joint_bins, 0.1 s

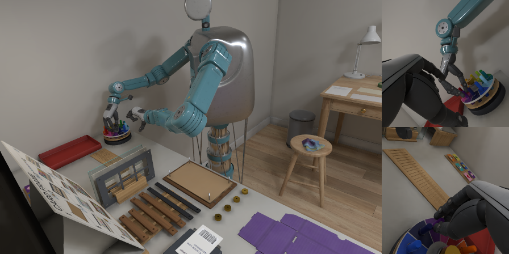R joints 56 9 -52 61 60 -59 -22, 562 -4 909, -6 6 -100, 56 83 1, 4, tips 15 35 125, 25 54 127, 6 54 125. L joints 49 54 -88 122 -40 -31 96, 438 79 972, 50 -41 -76, -58 49 -65, 54, tips 16 0 125, 15 -94 125, 6 -43 74. Torso joints 380. Base. Camera 235 1212 1496, -6 -89 -46, -99 11 -8

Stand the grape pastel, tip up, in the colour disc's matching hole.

129 129 128 132 128 125 131 13 128 127 128 128 129 128 128 129 128 128 128 128 128 128 128 128 144 128 128 128 128 128 128 128 128 128 128 128 128 128
